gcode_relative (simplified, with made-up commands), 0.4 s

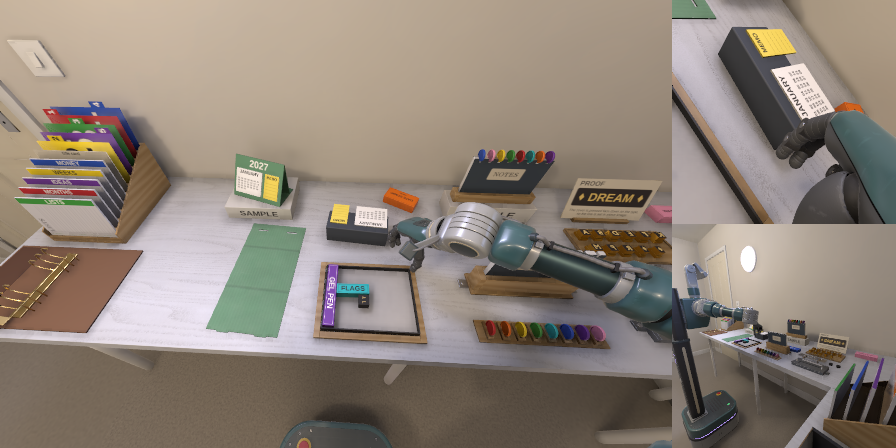R 490 -145 91, 0 0 -100, 90 43 0, 64, tips 15 7 124, 24 86 125, 7 86 125, -10 41 65, -22 40 58. Base. Camera 131 0 593, 67 4 -74, 6 -100 0

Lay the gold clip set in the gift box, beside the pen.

G91 G1 X36.6 Y-67.6 Z-0.8 A-0.1 B0.1 C15.5 S64.2
M100 (little) -0.4 -1.1 0.8
